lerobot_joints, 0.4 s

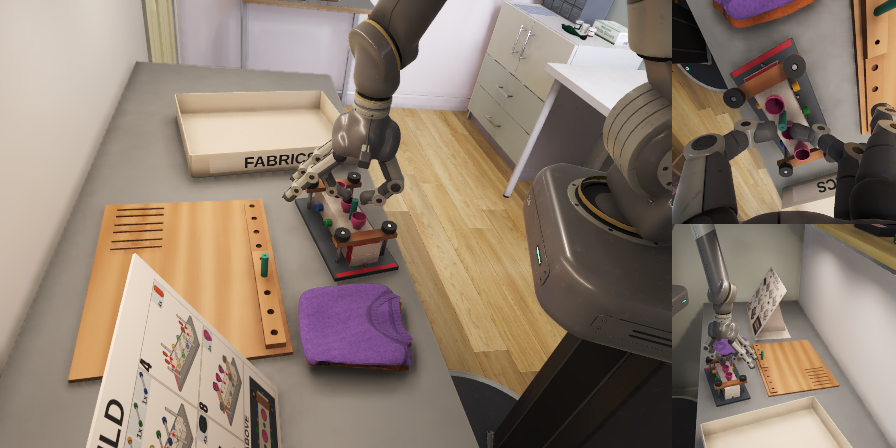R joints -5 24 -23 133 12 31 -48, 426 -110 104, -1 0 -100, 100 9 -1, 15, tips 0 -21 158, 30 115 165, 0 18 160, -30 115 165. Torso joints 772. Camera 367 574 588, 10 -77 -62, -96 -23 14
{"j1.pos": -4.9, "j2.pos": 24.2, "j3.pos": -23.4, "j4.pos": 132.6, "j5.pos": 12.4, "j6.pos": 31.4, "j7.pos": -48.3, "grip.pos": 10, "thumb_x.pos": 0.0, "thumb_y.pos": -20.6, "thumb_z.pos": 158.2, "index_x.pos": 30.3, "index_y.pos": 115.2, "index_z.pos": 164.7, "middle_x.pos": 0.0, "middle_y.pos": 17.6, "middle_z.pos": 160.2, "ring_x.pos": -30.3, "ring_y.pos": 115.1, "ring_z.pos": 164.8, "t1.pos": 772.0}

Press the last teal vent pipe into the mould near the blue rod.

{"j1.pos": -5.4, "j2.pos": 23.6, "j3.pos": -23.9, "j4.pos": 132.7, "j5.pos": 11.8, "j6.pos": 32.0, "j7.pos": -47.9, "grip.pos": 10, "thumb_x.pos": 0.0, "thumb_y.pos": -19.8, "thumb_z.pos": 158.2, "index_x.pos": 30.3, "index_y.pos": 124.2, "index_z.pos": 157.7, "middle_x.pos": 0.0, "middle_y.pos": 17.9, "middle_z.pos": 160.2, "ring_x.pos": -30.3, "ring_y.pos": 124.2, "ring_z.pos": 157.8, "t1.pos": 772.0}
